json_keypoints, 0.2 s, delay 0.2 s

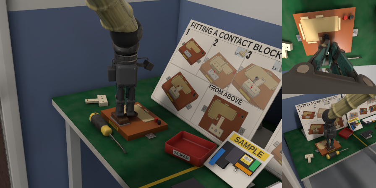R 742 -151 58, 1 0 -100, -66 -75 -1, 9. Base. Camera 48 -749 529, 72 56 -42, 63 -78 4
{"arm": {"points": [740.7, -150.8, 178.3, 751.2, -139.7, 58.4, 731.9, -161.9, 58.2]}, "base": [0.0, 0.0, 0.000]}

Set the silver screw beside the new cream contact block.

{"arm": {"points": [740.4, -150.3, 189.9, 747.4, -143.0, 69.9, 734.3, -158.1, 69.9]}}
